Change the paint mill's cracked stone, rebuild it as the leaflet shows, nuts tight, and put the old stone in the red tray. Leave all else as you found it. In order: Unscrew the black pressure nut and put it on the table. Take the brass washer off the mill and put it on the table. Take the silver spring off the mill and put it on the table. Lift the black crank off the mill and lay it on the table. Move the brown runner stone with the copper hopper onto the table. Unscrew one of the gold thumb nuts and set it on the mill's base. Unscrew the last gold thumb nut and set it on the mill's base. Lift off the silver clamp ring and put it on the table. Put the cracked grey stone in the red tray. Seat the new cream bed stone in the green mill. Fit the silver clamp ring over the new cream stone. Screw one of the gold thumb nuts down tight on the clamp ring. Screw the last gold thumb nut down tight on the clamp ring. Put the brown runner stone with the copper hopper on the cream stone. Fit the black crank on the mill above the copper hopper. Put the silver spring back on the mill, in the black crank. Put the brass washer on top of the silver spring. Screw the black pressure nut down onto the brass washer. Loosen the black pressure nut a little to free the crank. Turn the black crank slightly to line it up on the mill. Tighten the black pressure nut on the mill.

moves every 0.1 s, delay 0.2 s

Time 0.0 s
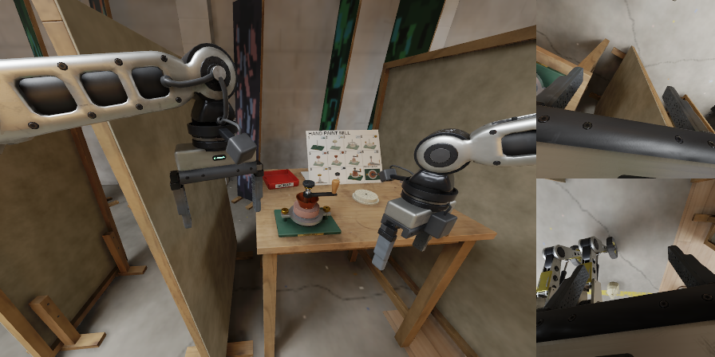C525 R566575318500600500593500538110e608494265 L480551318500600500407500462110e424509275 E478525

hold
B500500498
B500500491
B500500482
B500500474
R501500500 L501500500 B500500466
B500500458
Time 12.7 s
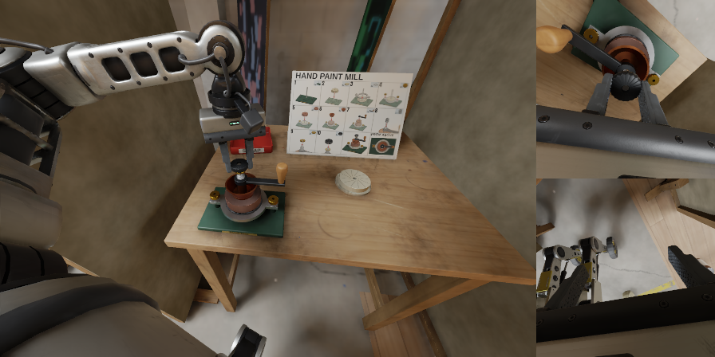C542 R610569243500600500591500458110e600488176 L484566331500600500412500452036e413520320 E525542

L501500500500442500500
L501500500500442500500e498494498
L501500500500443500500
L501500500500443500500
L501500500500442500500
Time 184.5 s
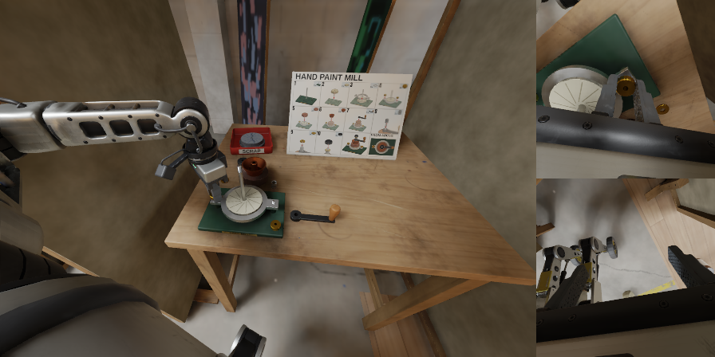C542 R610570243500600500591500458110e600488177 L464592333500600500438500578023e396533308 E525542

hold
hold
hold
L499501499500486500500
L499501499500462500500
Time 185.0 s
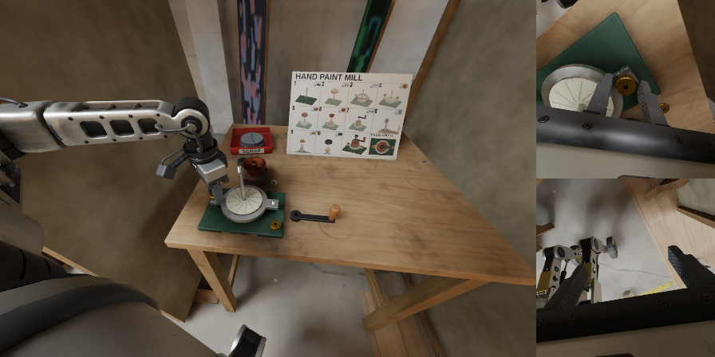C542 R610570243500600500591500458110e600488176 L465592333500600500438500578035e397533309 E525542

L500500500500446500500
L500500500499441500500
Re499500500 L500500500500440500500e501497501
L500500500500440500500
L500499500500441500500
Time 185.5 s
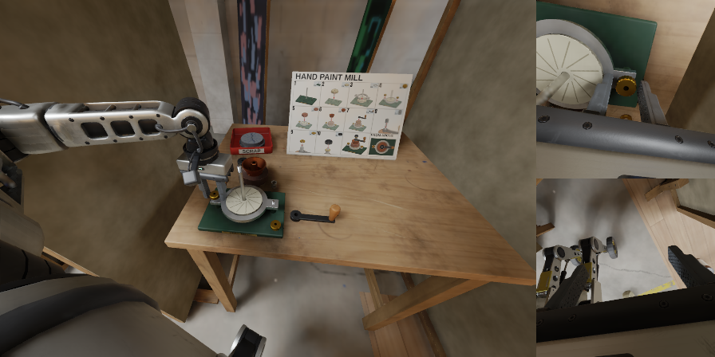C542 R610570243500600500591500458110e600488176 L464592333500600500400500497035e397532309 E525542

L500500500500441500500
L500500500500440500500
L500500500500440500500
L500500500500440500500e500498499
L500500500500441500500
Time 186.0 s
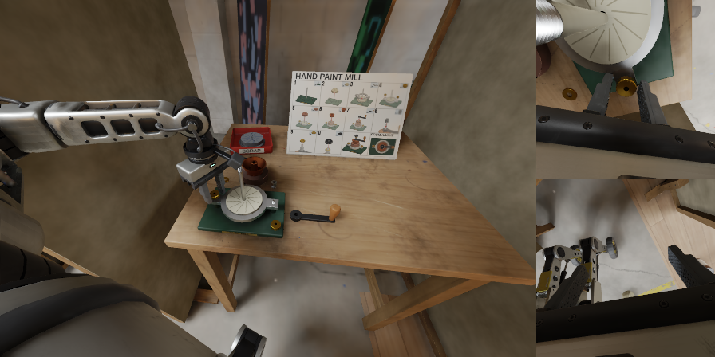C542 R610570243500600500591500458110e600488177 L464592333500600500460500409035e397533309 E525542

L500500500500441500500
L500500500500440500500
L500500500500440500500
Re499500500 L500500500500440500500e500497500
L500500500501440500500
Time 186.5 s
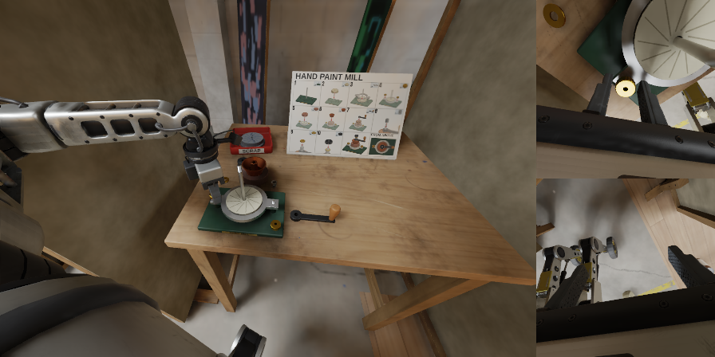C542 R610570243500600500591500458110e600488177 L465592333500600499565499424035e397533309 E525542

L500500500500441500500
L500500500500441500500
L500500500500440500500
L500500500500440500500
L500500500500440500500e501498500
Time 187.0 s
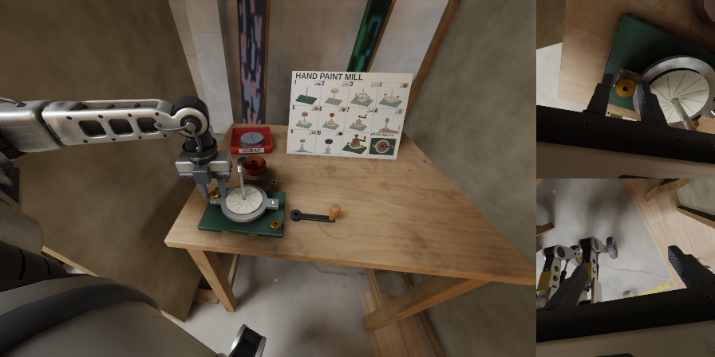C542 R610569243500600500591500458110e599488177 L465592333501600500597499526035e397533308 E525542

L500500500500441500500
L500500500500441500500
L500500500499451500500
L500500500499469500500
L500500500500484500476
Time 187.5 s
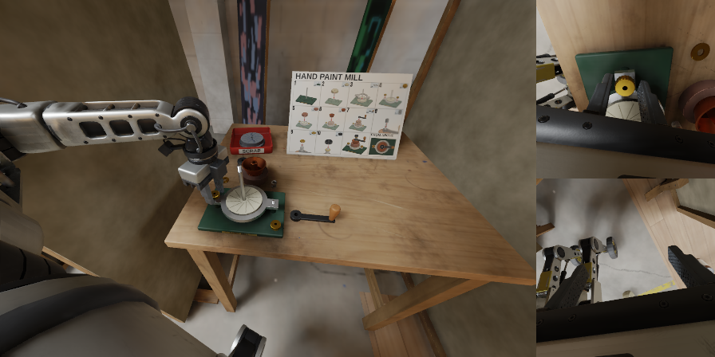C542 R610570243500600500591500458110e599488177 L465592333500600500525500597035e397533309 E525542

hold
L500500500
hold
L500500501500514500500
Re499500500 L500500501500537500500e500497500
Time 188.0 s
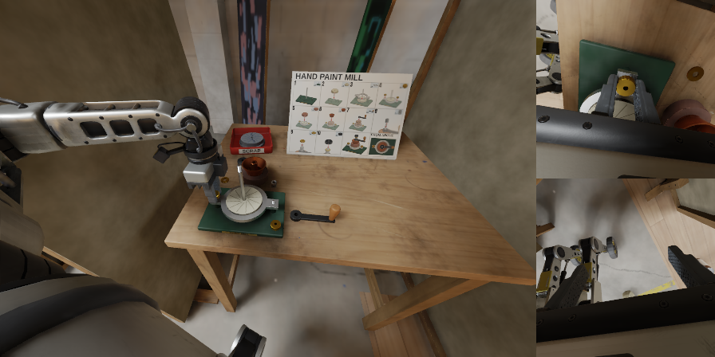C542 R610570243500600500591500458110e599488177 L465592333500600500511500599023e397533309 E525542

L500500501500554500500
L500500501500560500500
L500500501500560500500
L500500501500560500500
L500500501500560500500e500497499
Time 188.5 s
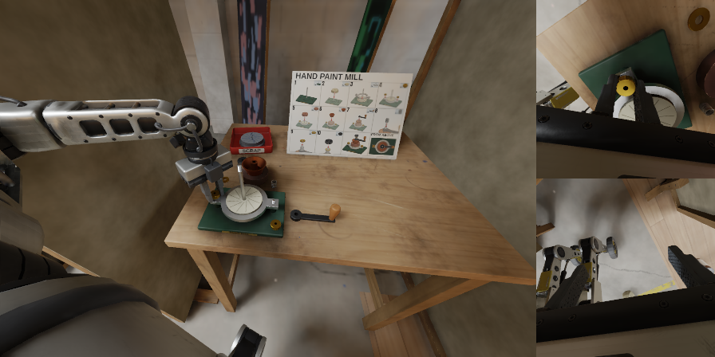C542 R610569243500600500591500458110e599488177 L465592333500600500586500551023e397532309 E525542

L500500501500560500500
L501500501500560500500
L501500501500560500500
L501500501500560500500
L501500501500560500500
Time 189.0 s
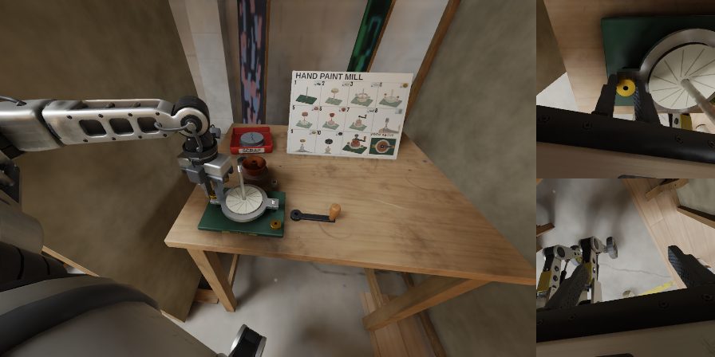C542 R610569243500600500591500458110e599487177 L464592333500600500584500445023e397532309 E525542

L501500501500560500500e501497500
L501500501500561500500
L501500501500561500500
L501500501500560500500
L501500500500560500500
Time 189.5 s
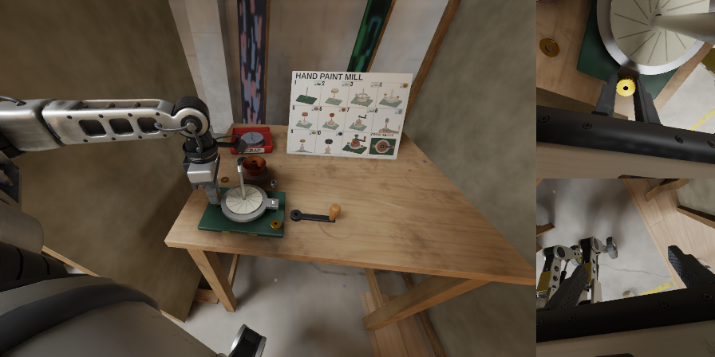C542 R610569243500600500591500458110e599487177 L464592333500600500486500401023e397532309 E525542

L501500500500560500500
L501500500500560500500e501499500
L501500500500560500500
L501500500500560500500
L501500500500560500500
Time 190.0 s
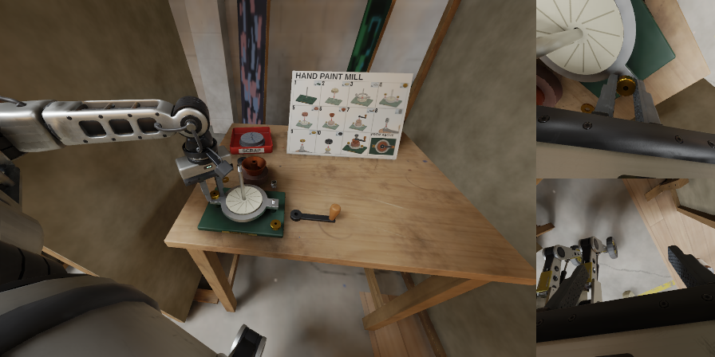C542 R610569243500600500591500458110e599487177 L464592333500600500405500469023e397532309 E525542

L501500500500560500500e501498500
L501500500500560500500
L500500500500550500500
L500500500500531500500
L500500500500515500500
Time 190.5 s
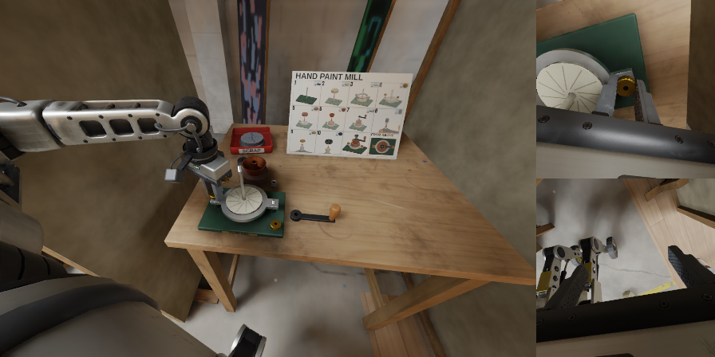C542 R610569243500600500591500458110e599488177 L465592333500600500427500569023e397532309 E525542

hold
hold
hold
L500500500500500500512
hold
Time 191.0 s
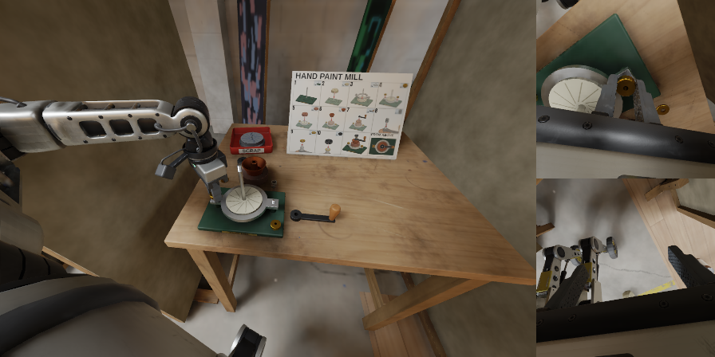C542 R610569243500600500591500458110e599488177 L464592333500600500437500578023e397532309 E525542

hold
hold
L500500500500487500500
L500500500500463500500
L500500500500446500500e501498500
Re501503499 L500500500500441500500
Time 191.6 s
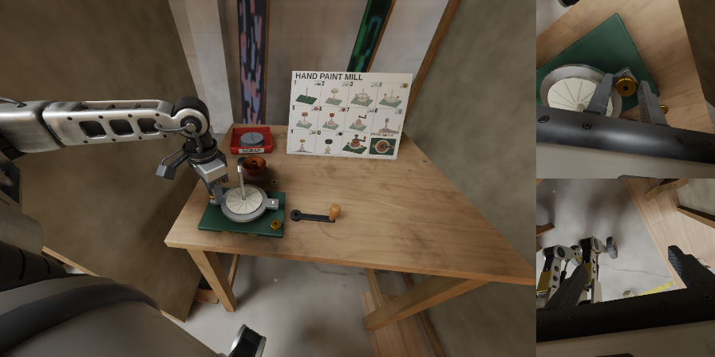C542 R610569243500600500591500458110e599488177 L465592333500600500426500568035e397533309 E525542

L500500500500440500500
L500500500500440500500
L500500500500440500500e501497500
L500500500500441500500
L500500500500441500500
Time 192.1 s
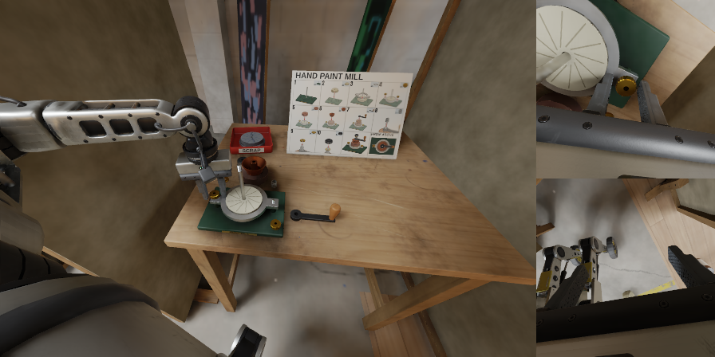C542 R610569243500600500591500458110e599488176 L464592333500600500407500464035e397532309 E525542

L500500500500440500500
L500500500500440500500
L500500500500440500500
L500500500500440500500e500498499
L500501500500441500500
